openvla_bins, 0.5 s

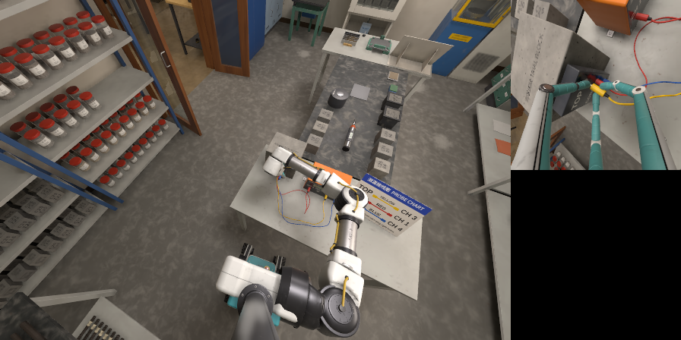R 162 0 1159, 28 6 96, -47 88 9, 19, tips 0 -20 200, 11 9 199, -12 7 199. Base. Camera 1195, 0 -49 -87

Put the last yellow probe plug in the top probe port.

124 134 125 130 128 124 38 128 125 128 136 132 130 120 131 130 128 128 128
